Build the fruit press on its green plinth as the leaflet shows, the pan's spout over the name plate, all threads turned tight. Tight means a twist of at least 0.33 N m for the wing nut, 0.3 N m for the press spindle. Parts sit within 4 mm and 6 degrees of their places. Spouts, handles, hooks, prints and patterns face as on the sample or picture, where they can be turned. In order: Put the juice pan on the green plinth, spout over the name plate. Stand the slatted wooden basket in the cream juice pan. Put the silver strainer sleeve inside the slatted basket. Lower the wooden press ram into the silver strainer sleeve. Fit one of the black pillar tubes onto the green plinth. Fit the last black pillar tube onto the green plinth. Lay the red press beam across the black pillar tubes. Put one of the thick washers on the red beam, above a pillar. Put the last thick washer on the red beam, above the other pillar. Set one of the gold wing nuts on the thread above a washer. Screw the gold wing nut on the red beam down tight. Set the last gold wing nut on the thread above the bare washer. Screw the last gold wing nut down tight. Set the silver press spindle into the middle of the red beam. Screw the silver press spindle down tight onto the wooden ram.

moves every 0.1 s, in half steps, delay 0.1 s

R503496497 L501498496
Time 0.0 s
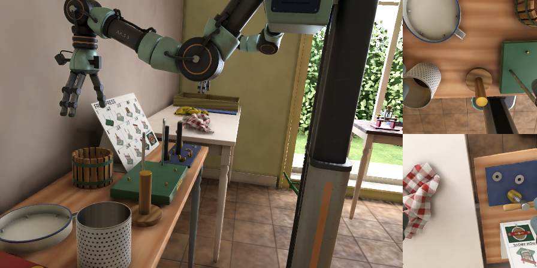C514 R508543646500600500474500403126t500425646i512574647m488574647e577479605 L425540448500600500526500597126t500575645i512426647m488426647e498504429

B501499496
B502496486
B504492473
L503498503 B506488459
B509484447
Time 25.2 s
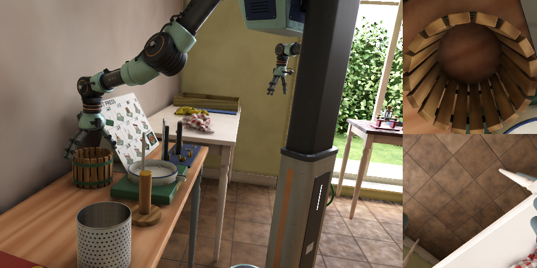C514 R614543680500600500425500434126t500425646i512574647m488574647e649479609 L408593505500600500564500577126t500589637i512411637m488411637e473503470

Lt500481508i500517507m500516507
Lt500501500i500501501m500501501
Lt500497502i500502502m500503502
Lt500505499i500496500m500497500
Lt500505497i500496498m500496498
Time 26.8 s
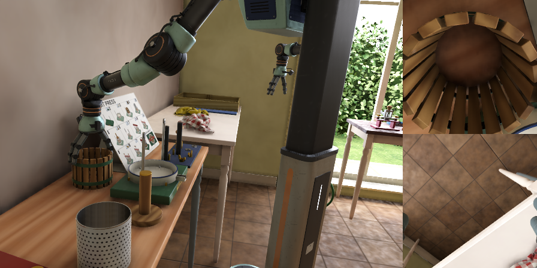C514 R614543680500600500425500434126t500425646i512574647m488574647e649479609 L408594505500600500564500577126t500574645i512425645m488425645e473503471

Lm500533508
hold
L503494499
L504482499
L509464499
L517448500
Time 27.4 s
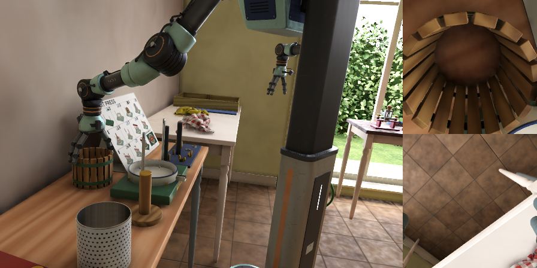C514 R614543680500600500425500434126t500425646i512574647m488574647e649479609 L409593505500600500564500577126t500574645i512424645m488424645e473503469

L526434498
L528426499
L534436499
L540454501
L551472501501498498500
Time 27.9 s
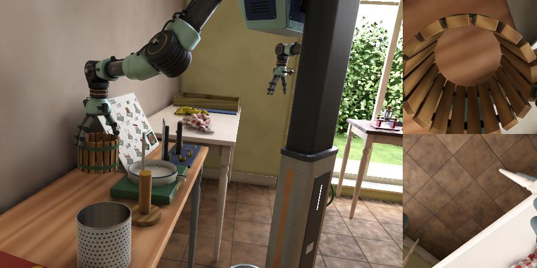C514 R614543680500600500425500434126t500425646i512574647m488574647e649479609 L415577505499600500564501577126t500574645i512425646m488424645e477502456

L567482502
L584490502
L601494503
L605494502
L605492502
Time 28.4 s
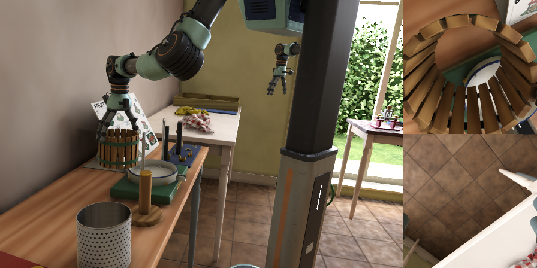C514 R614543680500600500425500434126t500425646i512574647m488574647e649479609 L434574506499600500563500577126t500574645i512425646m488424645e486503446

L594494503
L578498501
L563508503
L546522501
L532530500
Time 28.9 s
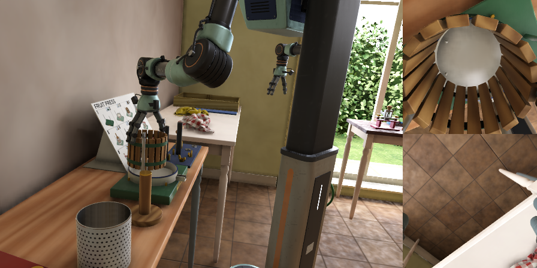C514 R614543680500600500425500434126t500425646i512574647m488574647e649479609 L458574507499600500563500578126t500574645i512425646m488424645e503507441

L518530498
L508520496
L503510497
hold
hold
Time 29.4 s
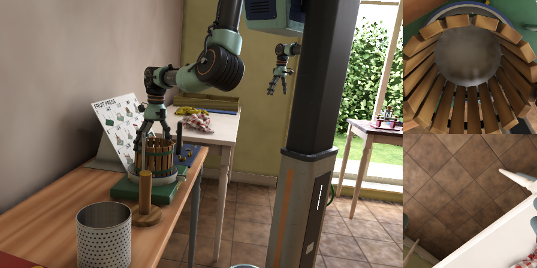C514 R614543680500600500425500434126t500425646i512574647m488574647e649479609 L463580507500600500563500577126t500574645i512425646m488424645e510509444

hold
hold
L501498498
L499502497
L499506497
L501506498
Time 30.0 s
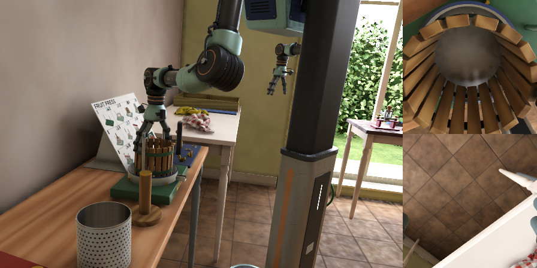C514 R614543680500600500425500434126t500425646i512574647m488574647e649479609 L462581507500600500563500577126t500574645i512425646m488424645e510509444

L501506498
L501506498
L501506498
L501506498
L501506498
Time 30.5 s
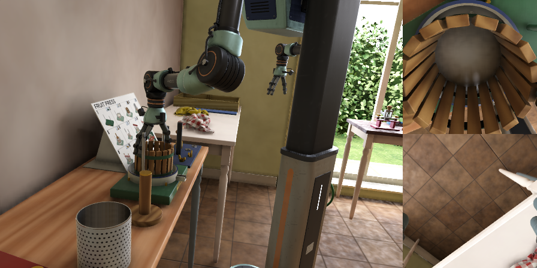C514 R614543680500600500425500434126t500425646i512574647m488574647e649479609 L462584507500600500563500577126t500574645i512425646m488424645e511510445

L501496498
hold
hold
Lt500460507m500534508
hold
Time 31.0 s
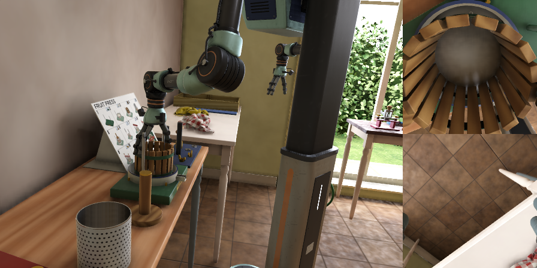C514 R614543680500600500425500434126t500425646i512574647m488574647e649479609 L462584507500600500563500577126t500574645i512425646m488424645e511510445

hold
L501500496t500466507i500527507m500528507
Lt500486504i500511504m500512504
Lt500501500i500499500m500499500
Lt500501500i500498500m500498500
Lt500502499i500497499m500497499
Lt500502499i500497498m500497498
Lt500509494i500492494m500492494
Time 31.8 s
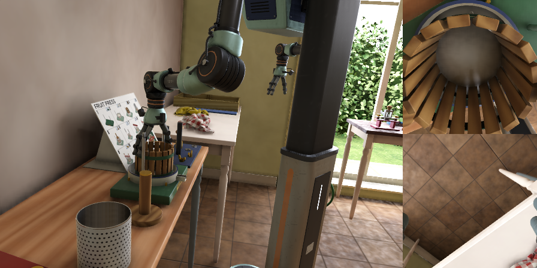C514 R614543680500600500425500434126t500425646i512574647m488574647e649479609 L463584507500600500563500577126t500579644i512422645m488421644e511510445

Lt500509494
Lt500506496i500494496m500495497
Li500498499
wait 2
Lm500501500
hold
L499498497
L499484497
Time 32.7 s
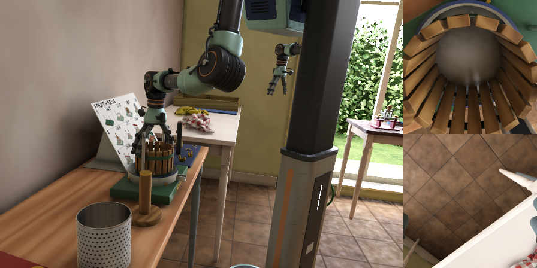C514 R614543680500600500425500434126t500425646i512574647m488574647e649479609 L463584507500600500563500577126t500587638i512415640m488415640e511510445

L499468497
L497456490
L491452484
L481458475
L473472463
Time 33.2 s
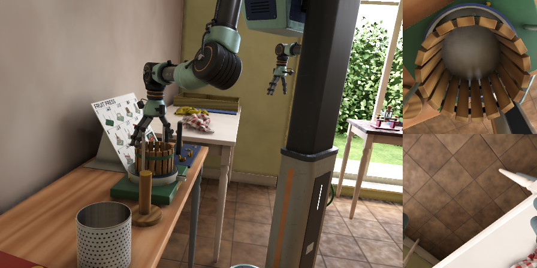C514 R614543681500600500425500434126t500425646i512574647m488574647e649479609 L462576506499600500563500577126t500587638i512415640m488415640e507507440

L460490450
L450502436
L439510424
L433512418
L430514414
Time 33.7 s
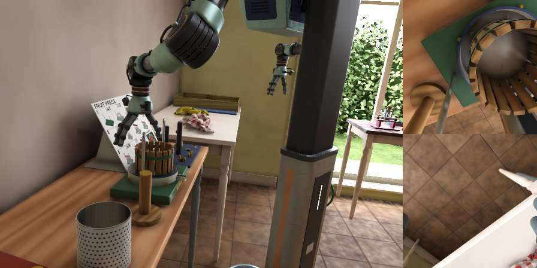C514 R614543680500600500425500434126t500425646i512574647m488574647e649479609 L450573491500600500563500577126t500587638i512415640m488415640e490492426

L431514413502500501500
L435512418
L443510427
L456508444
L469504460
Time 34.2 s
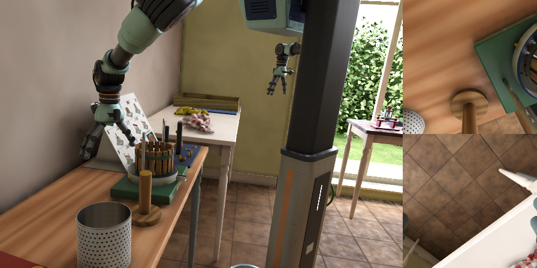C514 R614543680500600500425500434126t500425646i512574647m488574647e649479609 L432577470500600501563499578126t500587638i512415640m488415640e476475420

L483502477
L495500490
hold
hold
hold
hold
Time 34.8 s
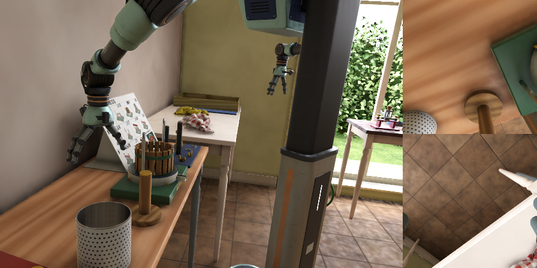C514 R614543680500600500425500434126t500425646i512574647m488574647e649479609 L427578464500600501563499577126t500587638i512415640m488415640e475473420

B499498503
B494490515
B488479533
B482468549
B479462557
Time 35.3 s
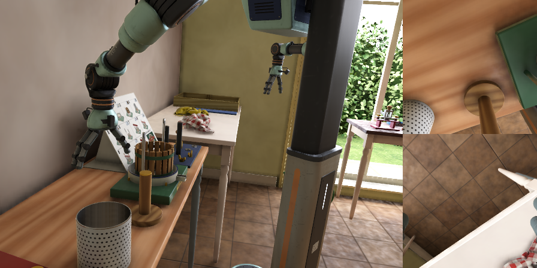C514 R607543684501600500429500429126t500425646i512574647m488574647e649479613 L435579456500600501558499581126t500587638i512415640m488415640e483473416

B480464554
B483471544
B490482527
hold
hold
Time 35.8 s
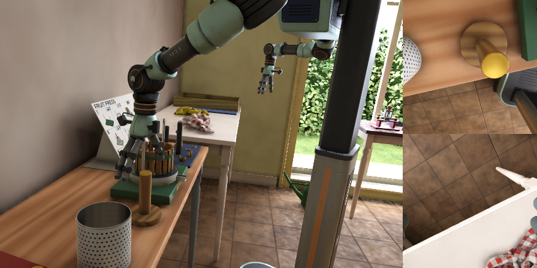C514 R600543692499600499441499419126t500425646i512574647m488574647e647479629 L465577440499600501545500589126t500587638i512415640m488415640e518473407

hold
hold
hold
hold
hold
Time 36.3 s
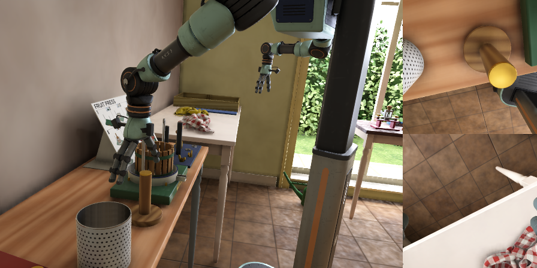C514 R597543691500600500441500419126t500425646i512574647m488574647e646479629 L461578440500600501545499589126t500587638i512415640m488415640e518473407

hold
hold
hold
L485496495t500493505i500507505m500505504
L471490492t500488507i500511507m500510507
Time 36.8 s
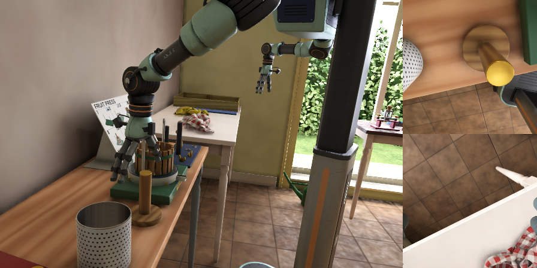C514 R597543692500600500441500419126t500425646i512574647m488574647e646479629 L461578440500600501545499589126t500587639i512415640m488415640e518473407

L464490481t500494504i500505503m500505503
L464494464500498500500t500490504i500509503m500508503
L467500438t500499500i500504502m500504502
L472504414500498500500t500499501m500503502
L483506401500498500500t500500501
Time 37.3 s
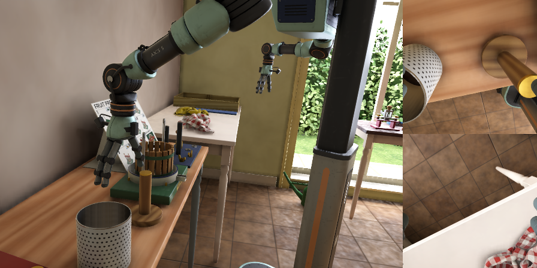C514 R597543692500600500441500419126t500425646i512574647m488574647e647479629 L452577430500600501544499590126t500575645i512426646m488425645e515474409

L491506391498498499500t500493503i500509504m500510504
L498506396497498501500t500499500i500501500m500501500
L504504408499498502500i500499500
L506502428500498500500t500503499i500496498
L504502451
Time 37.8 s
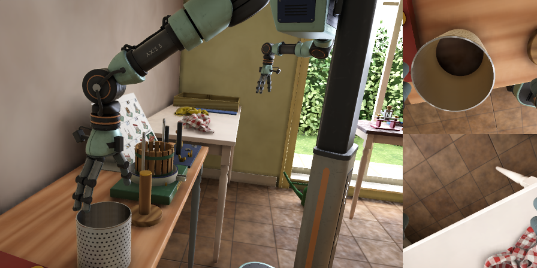C514 R597543691500600500441500419126t500425646i512574647m488574647e647479629 L450579403500600501542499591126t500574645i512428648m488428647e513472408

L505502474m500499500
hold
hold
hold
hold
L503520499497500501500t500496500i500504500m500504500
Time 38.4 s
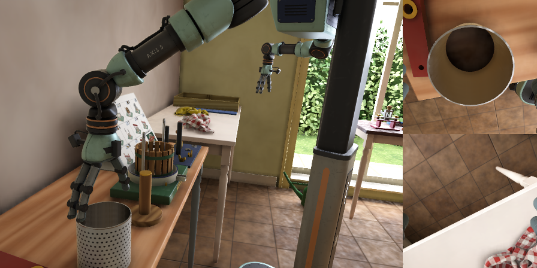C514 R597543691500600500441500419126t500425646i512574647m488574647e647479629 L450579399500600501542499591126t500575646i512426647m488426646e513473409

L504540501t500495501i500504501m500504501
L503544503t500484505i500513504m500513504
L502534501t500496501i500503501m500503501
L502520501t500487503i500510503m500510503
L503506499t500503499i500497499m500498499
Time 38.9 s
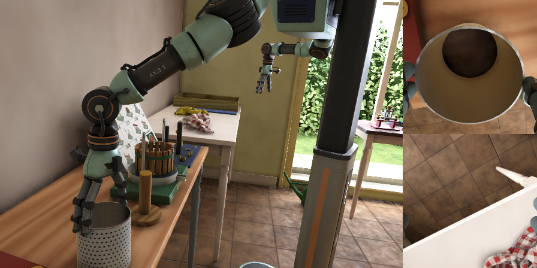C514 R597543692500600500441500419126t500425646i512574647m488574647e646479629 L451588399500600500542500591113t500565648i512435649m488434649e512482415

Lt500493501i500505501m500505501
Lt500497500i500502500m500502500
Lt500504497i500497498m500498498
L501500498t500503498m500496498
Lt500495500i500501500m500501500
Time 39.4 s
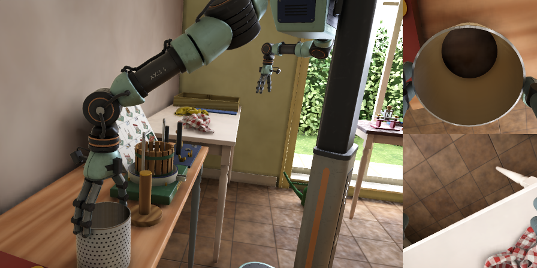C514 R597543691500600500441500419126t500425646i512574647m488574647e647479629 L451589399500600499542500591112t500565647i512435648m488435648e512483416

L501498498t500484502i500510502m500510502
Lt500483502i500512502m500512502
Lt500486501i500511502m500511502
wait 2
L503490499i500510501
L503482499
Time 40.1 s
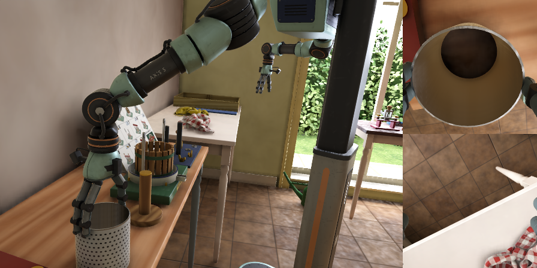C514 R597543691500600500441500419126t500425646i512574647m488574647e647479629 L451589399500600499542500591107t500561647i512437648m488436648e512483416

L501472498
L502470501
L503476499
hold
hold
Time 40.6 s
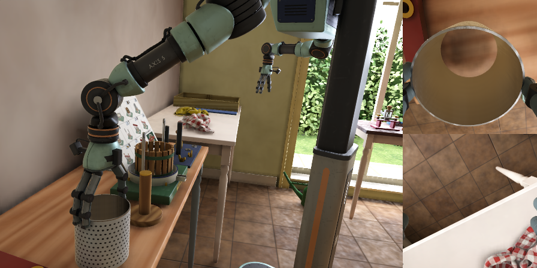C514 R597543691500600500441500419126t500425646i512574647m488574647e647479629 L451583399500600499542501591107t500561647i512436648m488436648e513477411

hold
L502498501
L502498501
L504498501
hold
hold
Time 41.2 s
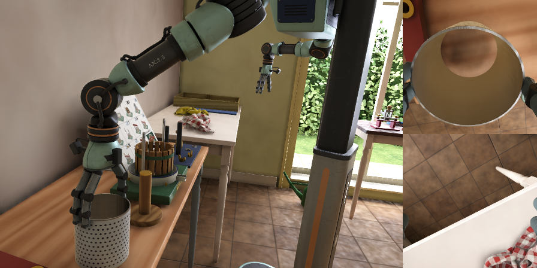C514 R597543691500600500441500419126t500425646i512574647m488574647e647479629 L451583399500600500542500591107t500561647i512436648m488436648e513477411

hold
L498492512
L493486527
L488476547
L485470562
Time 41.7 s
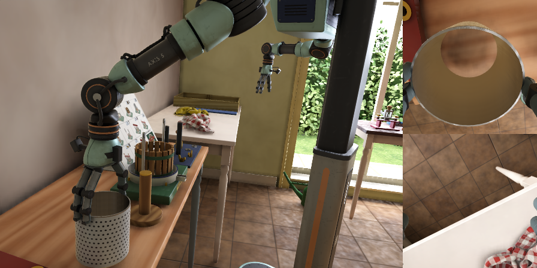C514 R597543691500600500441500419126t500425646i512574647m488574647e647479629 L450582402500600500542500591107t500561647i512436648m488436648e513476411

L479464579
L478460590
L475456597
L476454602
L477454602501500498500
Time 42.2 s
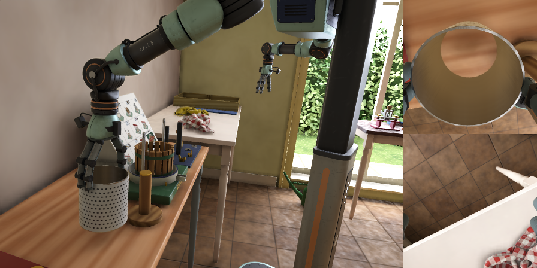C514 R597543691500600500441500419126t500425646i512574647m488574647e647479629 L444573423500600499542501591107t500561647i512436648m488436648e511473410

L481456599
L481454604
L484456600
L488456602
L492456603
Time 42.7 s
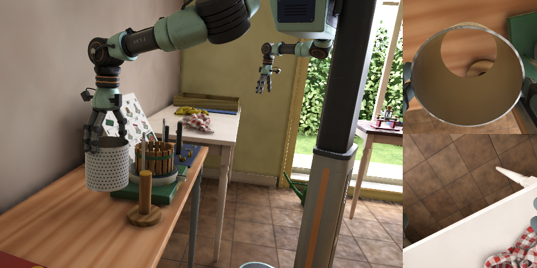C514 R597543691500600500441500419126t500425646i512574647m488574647e647479629 L438562451501600499542501591107t500561647i512436648m488436648e507482419

L496456604
L501456602
L506458599
L512464593499500497500
L523470593
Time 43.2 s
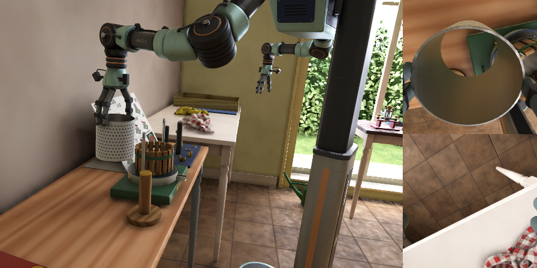C514 R597543692500600500441500419126t500425646i512574647m488574647e647479629 L437551479501600499542501591107t500561647i512436648m488436648e504494436

L534478592
L548482582
L561484570
L568486549
L567490532
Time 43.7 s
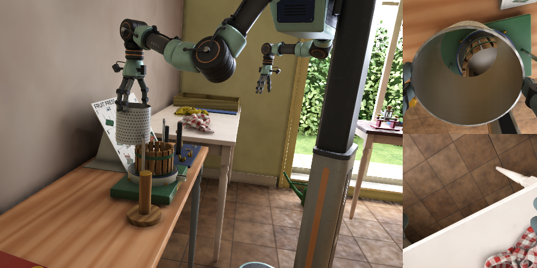C514 R597543692500600500441500419126t500425646i512574647m488574647e647479629 L447545502502600498542501591107t500561647i512436648m488436648e508505456

L560504516i500511502m500510501
L551518507
L534524501
L521524501
L511516499
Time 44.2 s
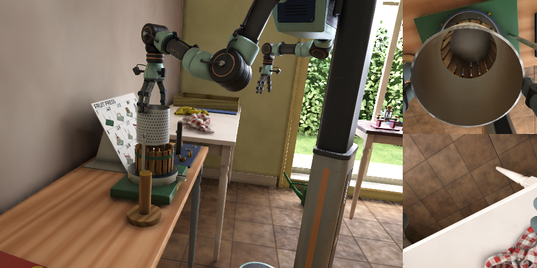C514 R597543692500600500441500419126t500425646i512574647m488574647e647479629 L462547507502600498542501591107t500561647i512436648m488436648e519510458

hold
hold
hold
hold
hold
L500496494
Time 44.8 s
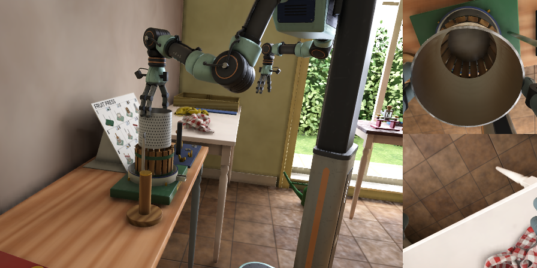C514 R597543692500600500441500419126t500425646i512574647m488574647e647479629 L463550507502600499542501591107t500561647i512436648m488436648e521511459

hold
hold
hold
L501500498
L498500499
L498502499
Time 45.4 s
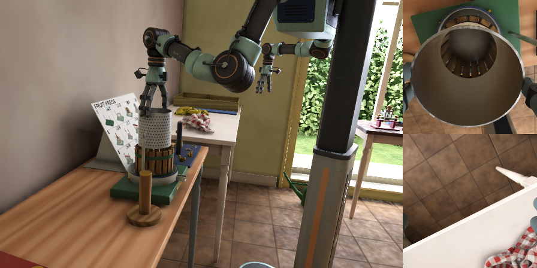C514 R597543692500600500441500419126t500425646i512574647m488574647e647479629 L463550507502600499542501591107t500561647i512436648m488436648e521511458

L499506497
L501508496
L501506496
L501506498
L501508498
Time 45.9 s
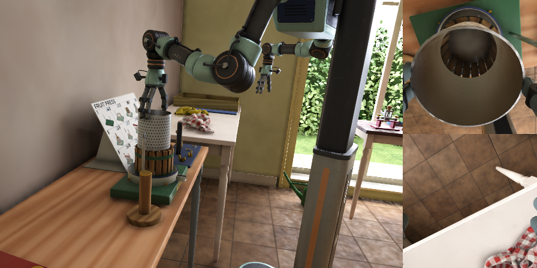C514 R597543692500600500441500419126t500425646i512574647m488574647e647479629 L462552507502600499542501591107t500561647i512436648m488436648e521511458

L501496498
hold
hold
hold
hold
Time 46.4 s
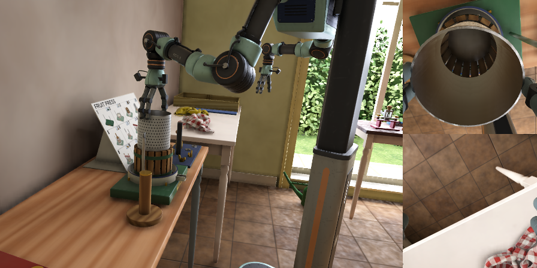C514 R597543692500600500441500419126t500425646i512574647m488574647e647479629 L462552507502600498542501591107t500561647i512436648m488436648e521511459

hold
hold
L503496499
L502496501
L500498500
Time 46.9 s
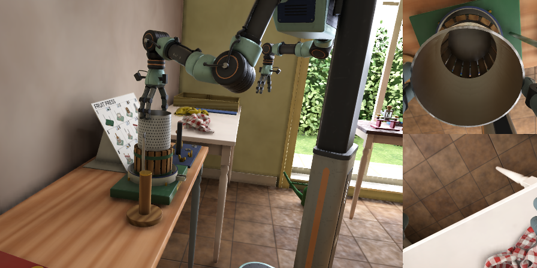C514 R597543692500600500441500419126t500425646i512574647m488574647e647479629 L462552507502600499542501591107t500561647i512436648m488436648e521511459

L501502498
L501506498
L503506497
hold
hold
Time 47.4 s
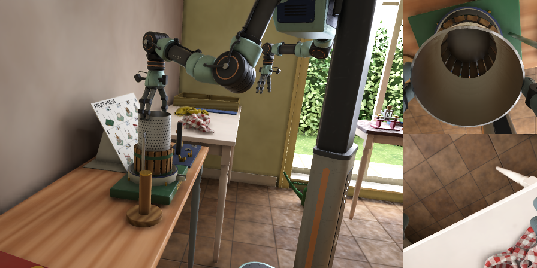C514 R597543692500600500441500419126t500425646i512574647m488574647e647479629 L462553507502600499542501591107t500561647i512436648m488436648e522511459

L501498498
hold
hold
hold
L501514496501500503500
L503532492503500503500
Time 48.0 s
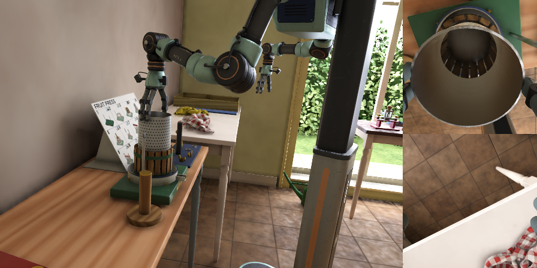C514 R597543692500600500441500419126t500425646i512574647m488574647e647479629 L462553507502600499542501591107t500561647i512436648m488436648e522511459

L505552493
L501564496501500503500
L501570498
L501564498
L503554499
